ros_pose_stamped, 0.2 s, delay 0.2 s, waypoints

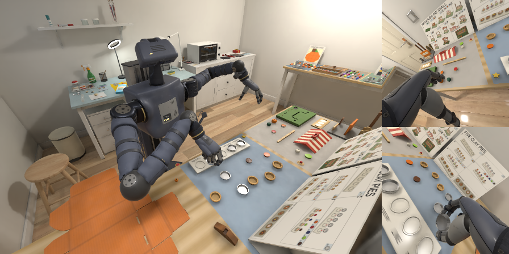R 433 -54 81, 1 1 -100, 99 11 1, 42, tips 15 17 125, 24 74 125, 6 74 126, -10 40 63, -21 39 57. L 380 450 169, 0 0 -100, -98 -20 0, 96, tips 15 12 123, 21 -106 124, 4 -106 125, -13 -107 122, -28 -104 102. Base. Camera 701 -494 621, -54 62 -57, 76 64 -3
right_pose: {position: {x: 0.4332, y: -0.0538, z: 0.0807}, orientation: {x: 0.669, y: 0.743, z: 0.008, w: 0.001}}
right_gripper: {position: 0.0419}
right_thumb: {thumb_x: 0.0149, thumb_y: 0.0170, thumb_z: 0.1247}
right_index: {index_x: 0.0237, index_y: 0.0738, index_z: 0.1250}
right_middle: {middle_x: 0.0060, middle_y: 0.0740, middle_z: 0.1256}
right_ring: {ring_x: -0.0099, ring_y: 0.0402, ring_z: 0.0634}
right_little: {little_x: -0.0210, little_y: 0.0394, little_z: 0.0573}
left_pose: {position: {x: 0.3801, y: 0.4501, z: 0.1695}, orientation: {x: 0.776, y: -0.630, z: 0.000, w: 0.001}}
left_gripper: {position: 0.0960}
left_thumb: {thumb_x: 0.0151, thumb_y: 0.0120, thumb_z: 0.1231}
left_index: {index_x: 0.0211, index_y: -0.1057, index_z: 0.1242}
left_middle: {middle_x: 0.0040, middle_y: -0.1062, middle_z: 0.1253}
left_ring: {ring_x: -0.0125, ring_y: -0.1069, ring_z: 0.1216}
left_little: {little_x: -0.0281, little_y: -0.1044, little_z: 0.1022}
base: {forward: 0.0000, left: 0.0000, turn_left: 0.000}

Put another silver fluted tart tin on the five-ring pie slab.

right_pose: {position: {x: 0.3797, y: -0.0615, z: 0.0470}, orientation: {x: 0.705, y: 0.709, z: 0.001, w: 0.000}}
right_gripper: {position: 0.0386}
right_thumb: {thumb_x: 0.0149, thumb_y: 0.0184, thumb_z: 0.1247}
right_index: {index_x: 0.0236, index_y: 0.0733, index_z: 0.1248}
right_middle: {middle_x: 0.0060, middle_y: 0.0728, middle_z: 0.1254}
right_ring: {ring_x: -0.0100, ring_y: 0.0403, ring_z: 0.0638}
right_little: {little_x: -0.0206, little_y: 0.0394, little_z: 0.0572}
left_pose: {position: {x: 0.3805, y: 0.4496, z: 0.1700}, orientation: {x: 0.776, y: -0.630, z: 0.000, w: 0.000}}
